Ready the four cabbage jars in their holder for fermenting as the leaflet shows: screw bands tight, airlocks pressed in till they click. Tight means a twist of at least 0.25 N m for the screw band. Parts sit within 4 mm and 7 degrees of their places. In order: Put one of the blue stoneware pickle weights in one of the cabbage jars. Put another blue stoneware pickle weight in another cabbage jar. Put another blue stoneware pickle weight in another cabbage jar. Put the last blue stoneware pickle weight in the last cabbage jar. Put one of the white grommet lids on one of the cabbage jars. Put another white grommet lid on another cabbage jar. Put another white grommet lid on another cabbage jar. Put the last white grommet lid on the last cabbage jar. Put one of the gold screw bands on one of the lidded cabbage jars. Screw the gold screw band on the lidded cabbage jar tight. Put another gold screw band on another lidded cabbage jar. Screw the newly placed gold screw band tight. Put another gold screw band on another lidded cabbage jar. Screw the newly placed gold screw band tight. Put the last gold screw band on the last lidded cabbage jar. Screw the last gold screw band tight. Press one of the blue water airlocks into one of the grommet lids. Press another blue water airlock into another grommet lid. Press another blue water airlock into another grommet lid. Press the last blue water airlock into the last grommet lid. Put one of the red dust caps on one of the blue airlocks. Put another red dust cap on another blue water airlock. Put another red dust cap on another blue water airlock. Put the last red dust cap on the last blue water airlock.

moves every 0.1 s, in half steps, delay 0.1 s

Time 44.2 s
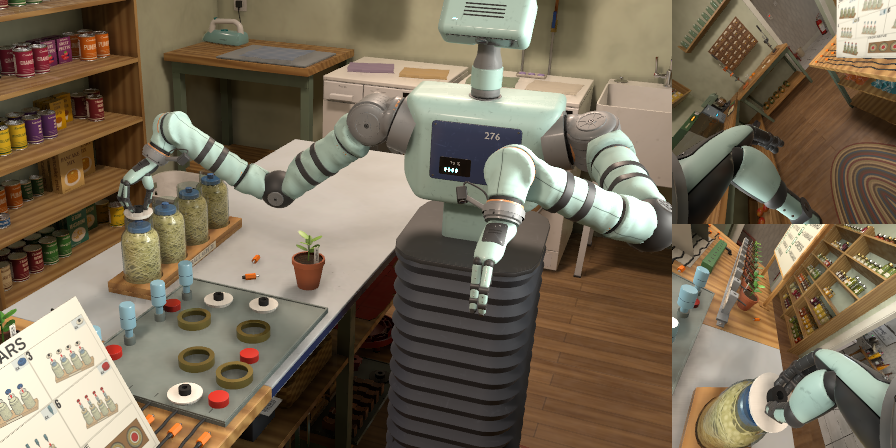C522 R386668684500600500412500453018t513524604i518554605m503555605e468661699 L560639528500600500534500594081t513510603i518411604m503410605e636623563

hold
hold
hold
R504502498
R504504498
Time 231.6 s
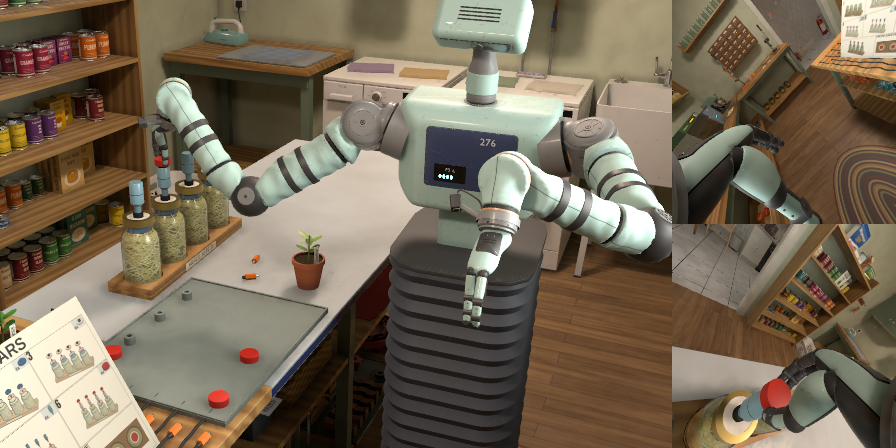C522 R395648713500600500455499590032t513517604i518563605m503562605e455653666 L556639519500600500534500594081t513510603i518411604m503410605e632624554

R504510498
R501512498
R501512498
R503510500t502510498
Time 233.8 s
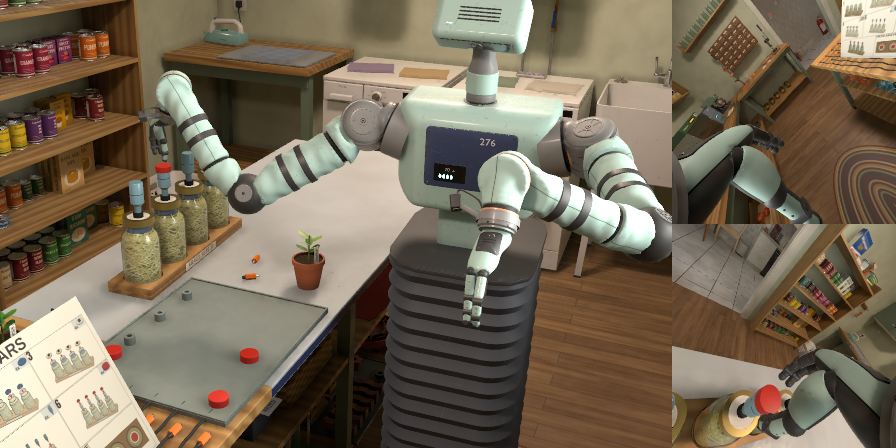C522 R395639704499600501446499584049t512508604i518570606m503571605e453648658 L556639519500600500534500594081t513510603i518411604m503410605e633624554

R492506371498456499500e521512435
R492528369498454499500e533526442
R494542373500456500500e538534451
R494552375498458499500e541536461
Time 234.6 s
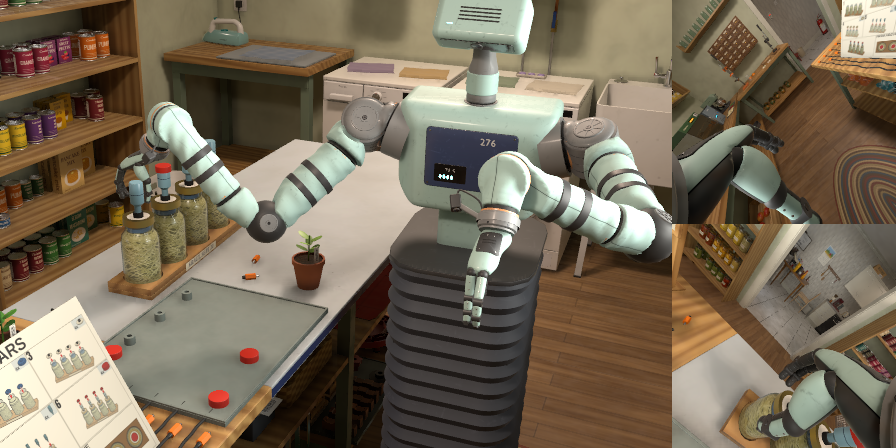C522 R392654650500600501406500535050t513508604i518571605m503571605e468661641 L556639519500600500534500594081t513510603i518411604m503410605e632624554

R494578388497460500500e527532514
R494584391498462499500e520526516
R496588395497464500500
R497592398497464500500
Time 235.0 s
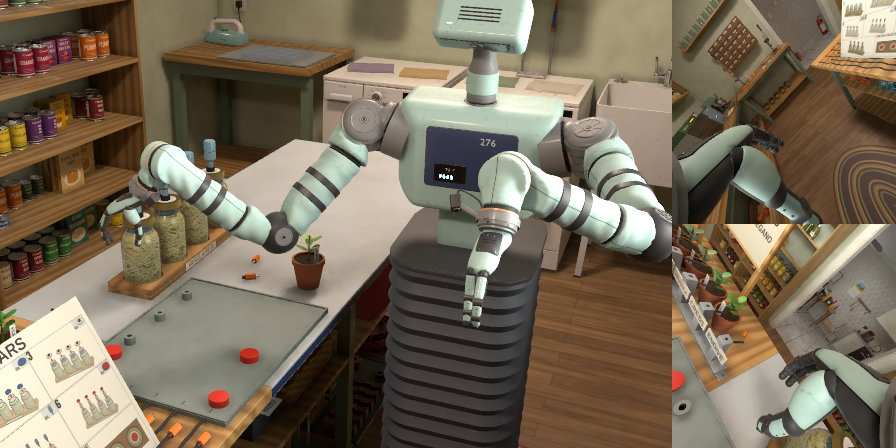C522 R390671625500600502400500507050t513508604i518571605m503570605e473666644 L556639519500600500534500594081t513510603i518411604m503410605e632624554

R496596402497466500500
R495604412497470500500
R499606428497474500500
R500596452497482500500
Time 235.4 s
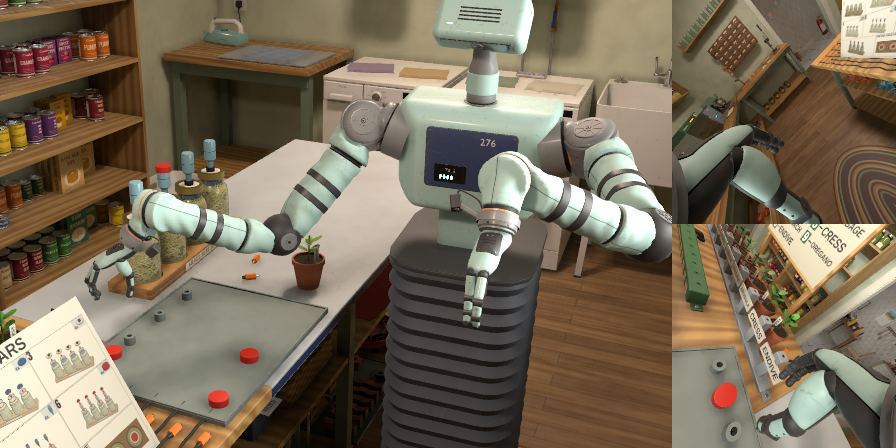C522 R389692605500600502401501483050t513508604i518571605m503570605e472667646 L556639519500600500534500594081t513510603i518411604m503410605e632624554

R501576476497490500500
R503544492
R503518500
hold
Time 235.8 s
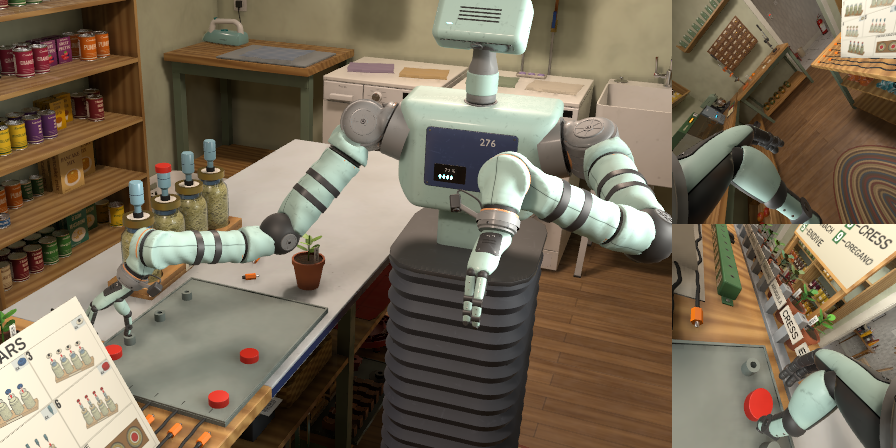C522 R389704600501600501403501477050t513508604i518571605m503570605e472667647 L556639519500600500534500594081t513510603i518411604m503410605e632624554

hold
R502520501499498502500
R502540501t500503500i500498500m500497500
R500542500497500500500t500509500i500492500m500492500
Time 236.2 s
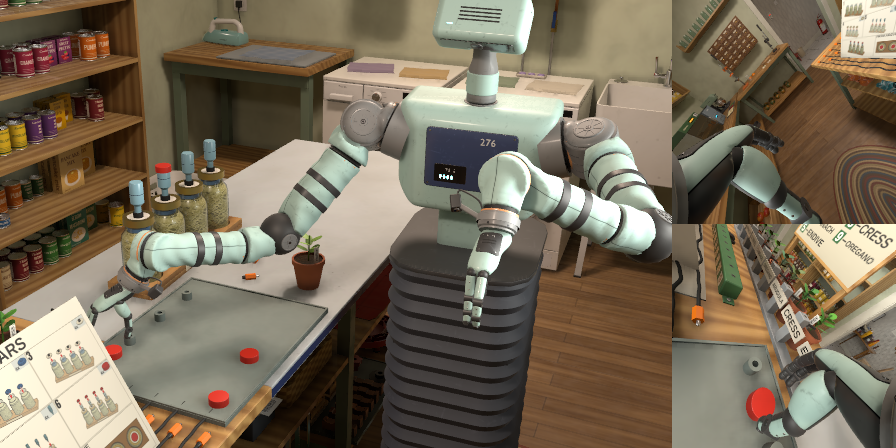C522 R389708600500600500403500476050t513508604i518571605m503570605e472668648 L556639519500600500534500594081t513510603i518411604m503410605e632624554

R501534498t500502500i500498500m500498500
R503520500t500506500i500497500m500499500
R503510500t500501500i500498500m500498500
Rt500504500i500495500m500495500
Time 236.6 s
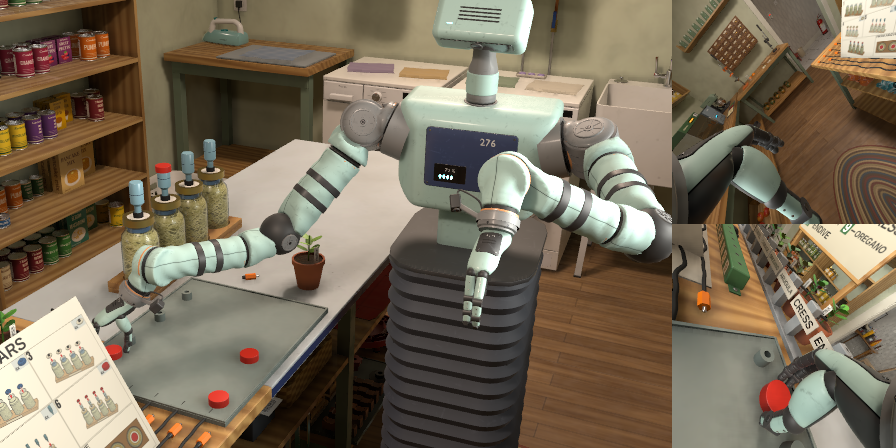C522 R389714600500600499403500476041t513513605i518567606m503567605e472668648 L556639519500600500534500594081t513510603i518411604m503410605e632624554

Rt500504500i500495500
Rt500504500i500495500m500495500
Rt500502500i500498500m501500500
R502494501t501506499i500496499m500499500
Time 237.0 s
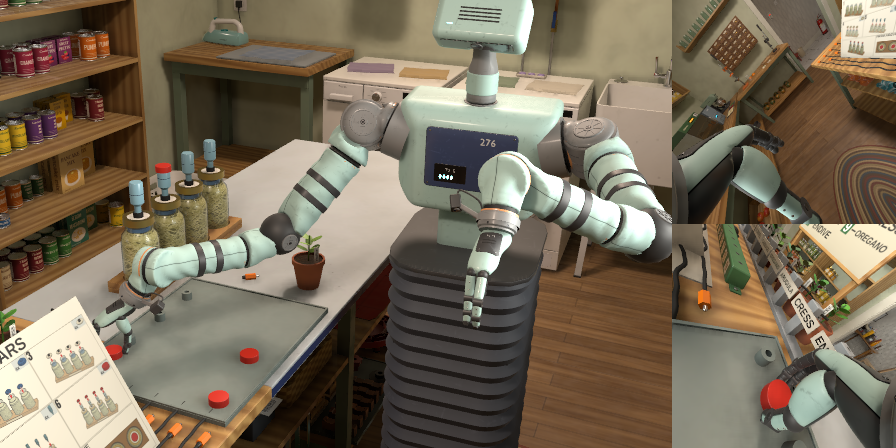C522 R389714600500600499403500476034t513515605i518562606m503562605e472668648 L556639519500600500534500594081t513510603i518411604m503410605e632624554

R502464501t501511498i500494498m500498499
R502428507500502500500
R501398524502508501500t501511498i499492499m500495499
R501382541502512501500m500496499
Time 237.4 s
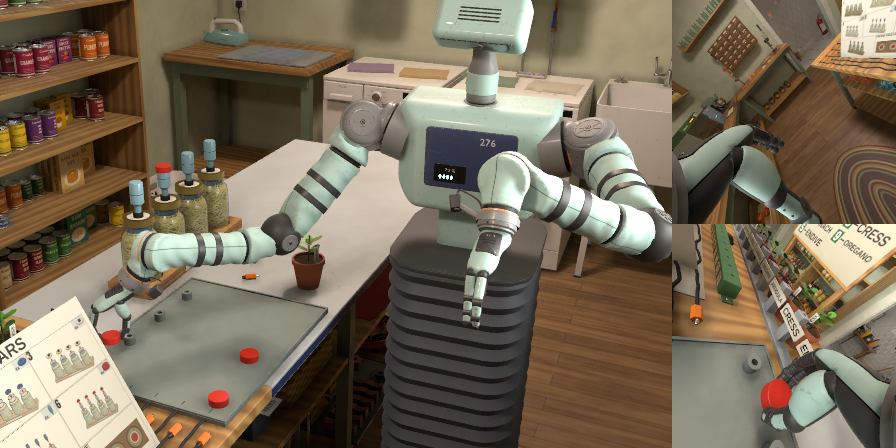C522 R389700603499600499402499479033t513517604i518562605m503562605e473668648 L556639519500600500534500594081t513510603i518411604m503410605e632624554

R500382558501518498500
R500388574501522498500e489486491
R500396587501526498500
R498404596501528498500
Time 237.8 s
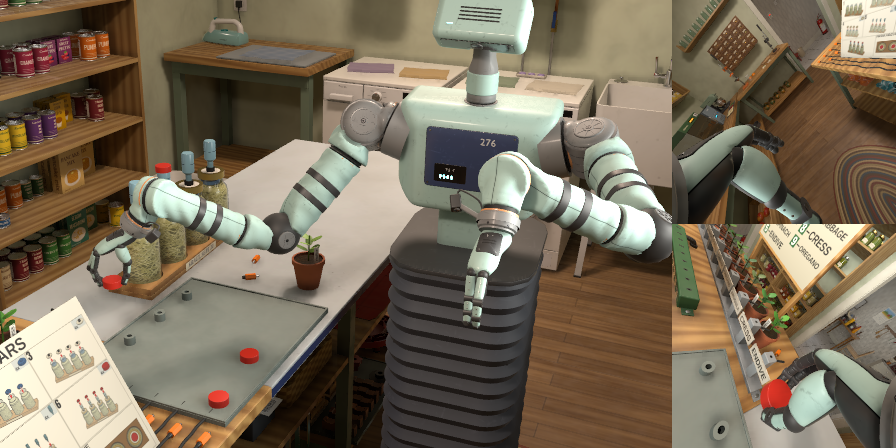C522 R388675618499600499400499494032t513517604i517562606m503562605e471666646 L556639519500600500534500594081t513510603i518411604m503410605e632624554

R498412603503532500500
R499418608503534500500
R499426614501534498500
R498430618501536498500
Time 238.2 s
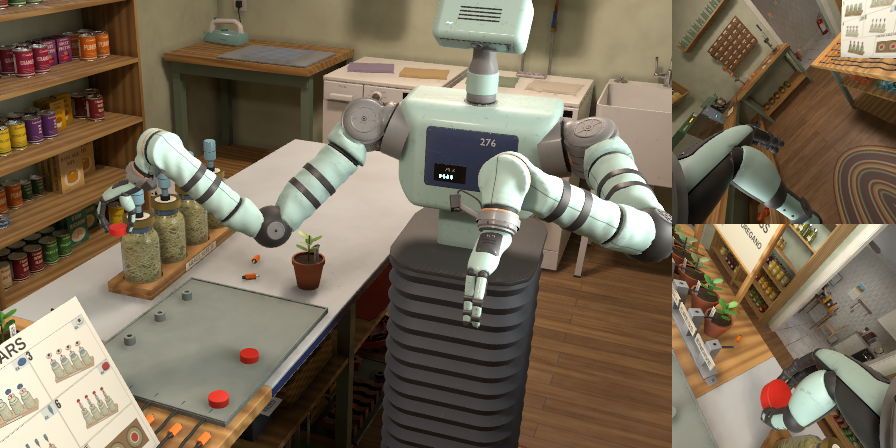C522 R387656642499600498402499518032t513517604i517562606m503562605e466660644 L556639519500600500534500594081t513510603i518411604m503410605e632624554

R500438622503538500500e461464520
R499446624503538500500e461468533
R498458628503538500500e462470541
R499474624501538498500t500511498i500492498e467476548
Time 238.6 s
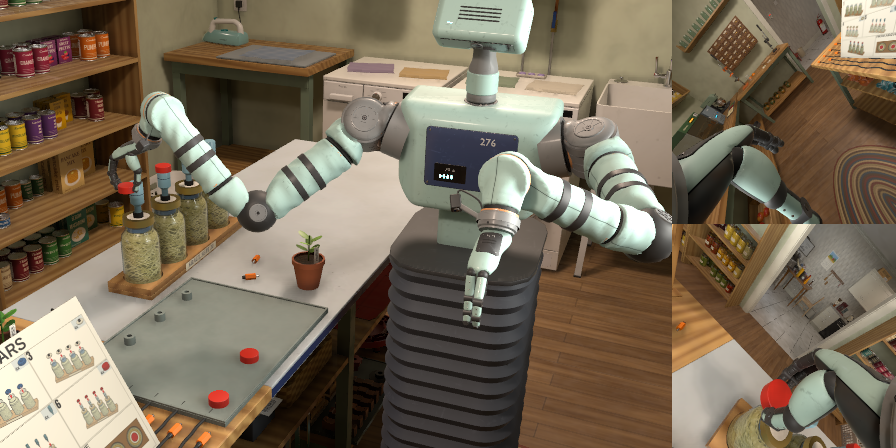C522 R386645669499600499411500545032t513517604i517562606m503562605e458653650 L556639519500600500534500594081t513510603i518411604m503410605e632624554

R500502594501528498500
R500526561503518500500
R502524530
R502510507502504501500
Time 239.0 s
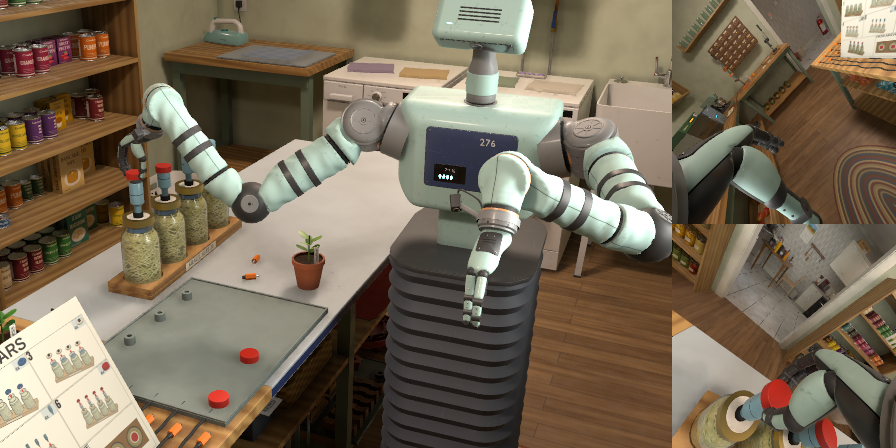C522 R385647684500600499418500557032t512517604i518562605m503562605e456654657 L556639519500600500534500594081t513510603i518411604m503410605e632624554

hold
R503500500
hold
R501502498
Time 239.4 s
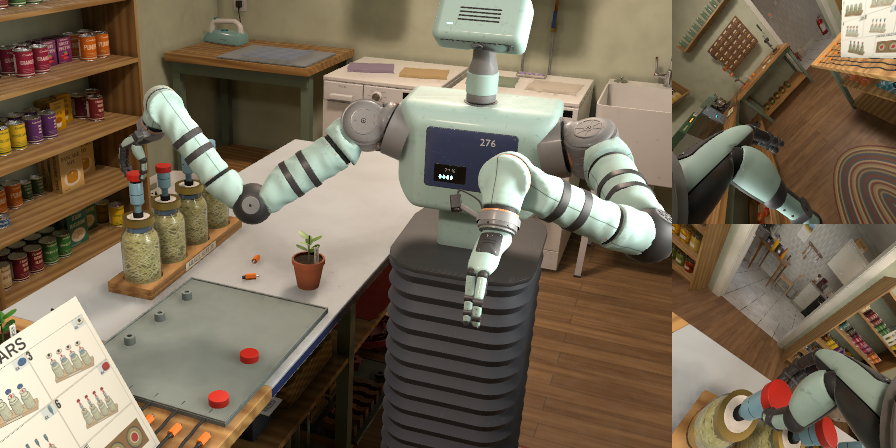C522 R385647684499600500419500558032t512517604i518562605m503562605e457654657 L556639519500600500534500594081t513510603i518411604m503410605e632624554

R500504497
R502508497
R504512498
R503512500
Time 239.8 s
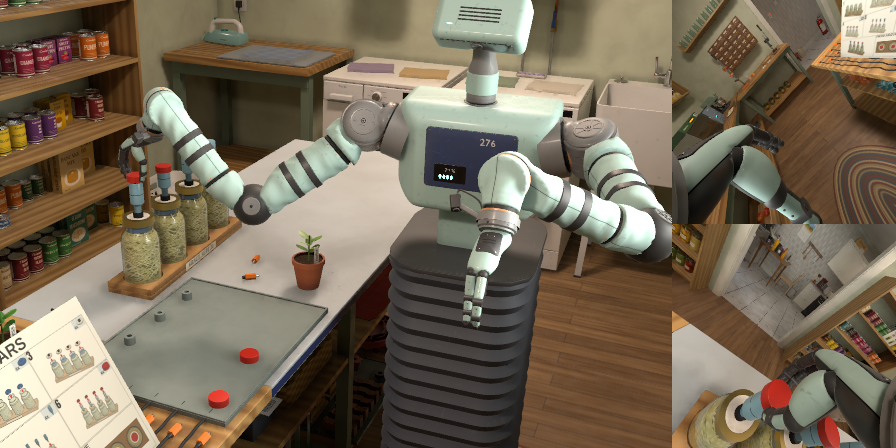C522 R385649683499600500419500558032t512517604i518562605m503562605e457655657 L556639519500600500534500594081t513510603i518411604m503410605e632624554

R500510500
R500512500
R503512500t500510498i500493499
R503508500t500504500i500497500m500499500
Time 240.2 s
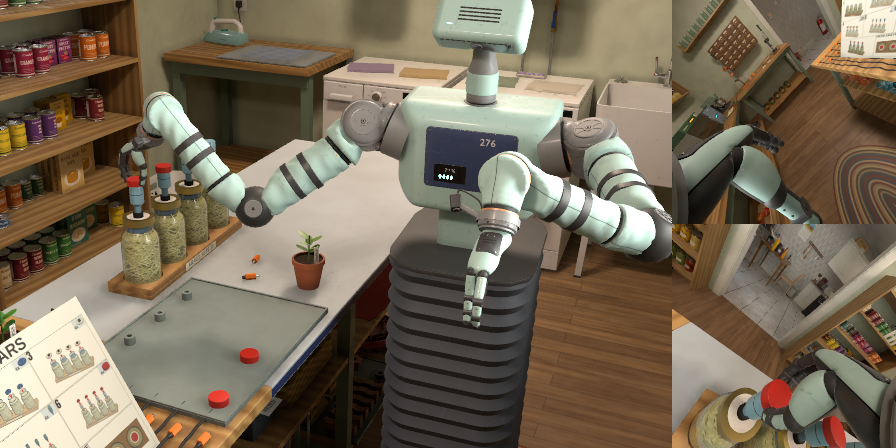C522 R385651684499600500419500558032t512517604i518562605m503562605e458657658 L556639519500600500534500594081t513510603i518411604m503410605e632624554

R501504498t500499500i500501500m500501500
hold
R503502500t500499500i500502500m500502500
Rt500498500i500502500m500502500
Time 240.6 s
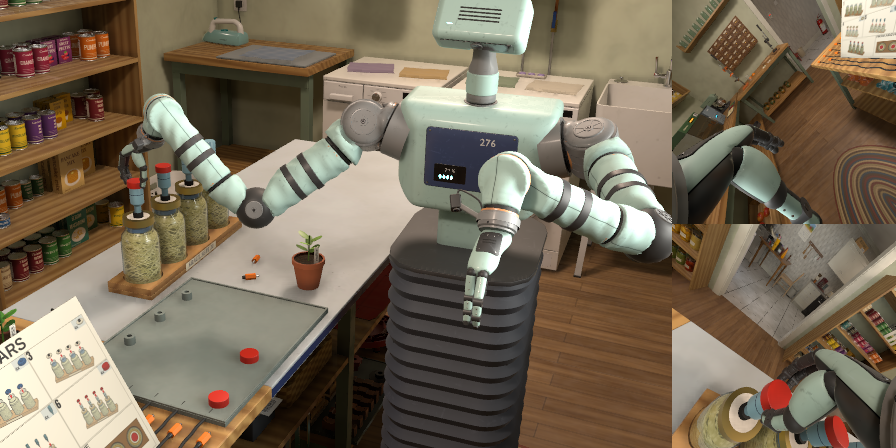C522 R385652684499600500419500558036t512515605i518563605m503563605e458657658 L556639519500600500534500594081t513510603i518411604m503410605e632624554

Rt500496500i500504500m500504500
Rt500495500i500505500m500505500
hold
Rt501498500
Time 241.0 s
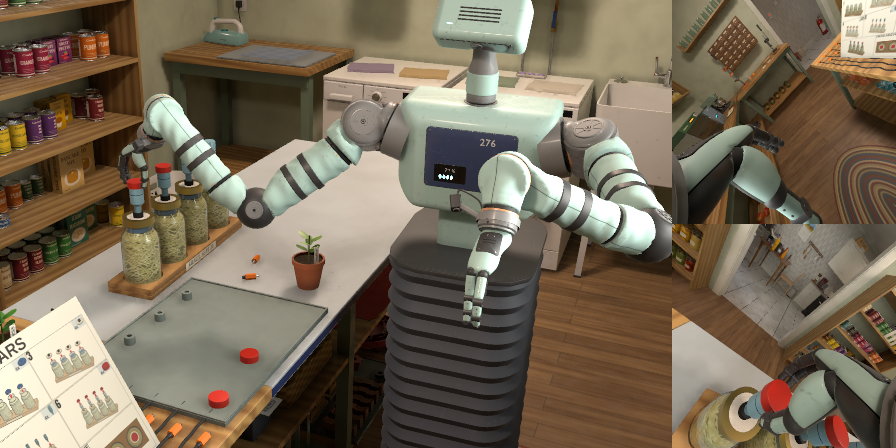C522 R385652684499600500419500558045t512510605i518568605m503568605e458657658 L556639519500600500534500594081t513510603i518411604m503410605e632624554

hold
hold
R508470486500496500500
R518444468500490500500t500498500i500502500m500502500
R534454435500480500500
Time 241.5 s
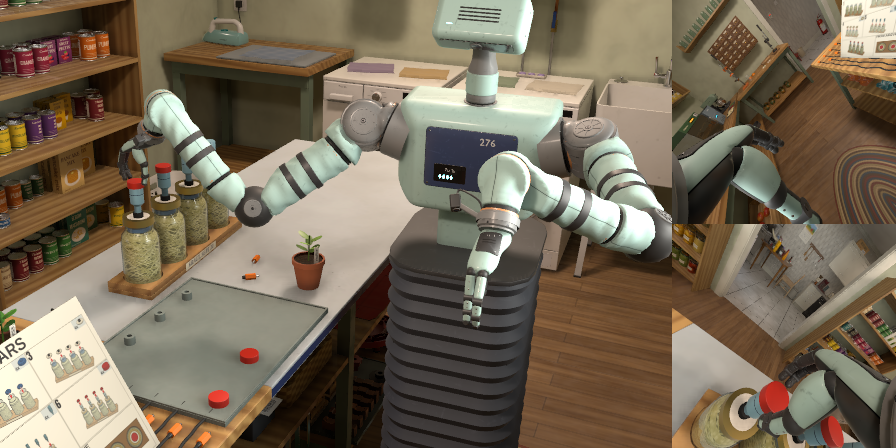C522 R387646680499600500417500555047t513510605i518569605m503569605e457654654 L556639519500600500534500594081t513510603i518411604m503410605e632624554

R551478403500470500500e526506434
R558506388501464498500
R559526386501464498500
R559538386498464499500
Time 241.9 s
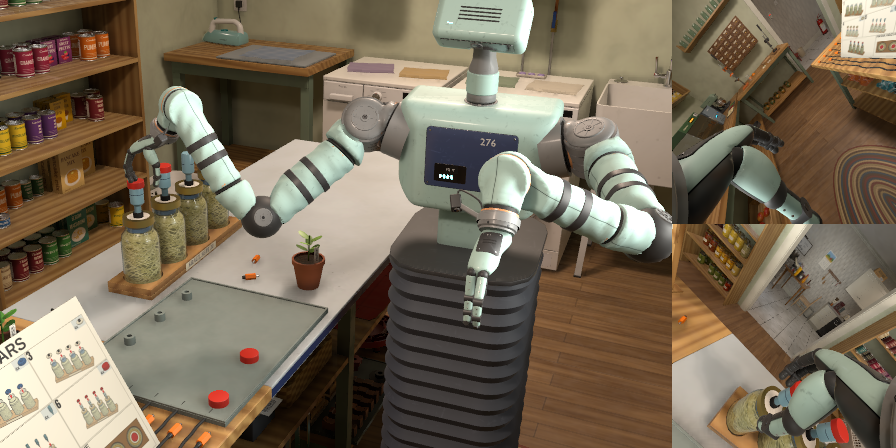C522 R399645658499600500406499533050t513508605i518571605m503570605e466658640 L556639519500600500534500594081t513510603i518411604m503410605e632624554

R557544389498464499500
R557550389500464497500e571542472
R557554389500464497500
R556556394498466499500
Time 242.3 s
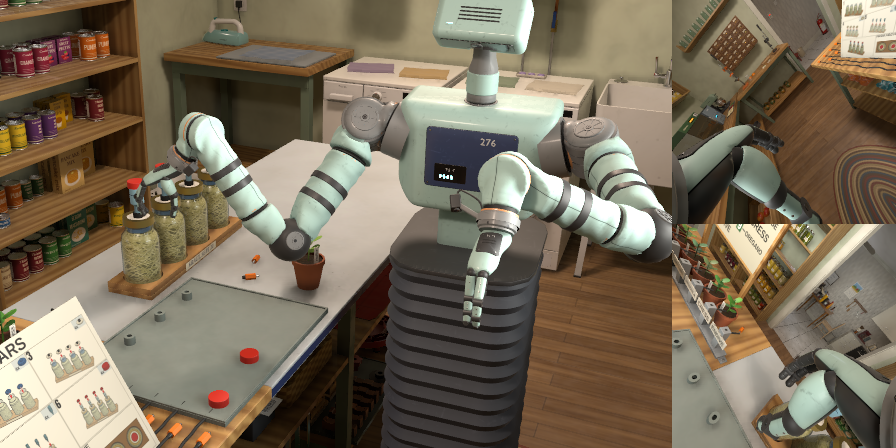C522 R411656634499600501400499507050t513508605i518571605m503570605e482667633 L556639519500600500534500594081t513510603i518411604m503410605e632624554

R556558394498466499500
R556560394500466497500
R556562394498466499500
R555564395498466499500e545530523
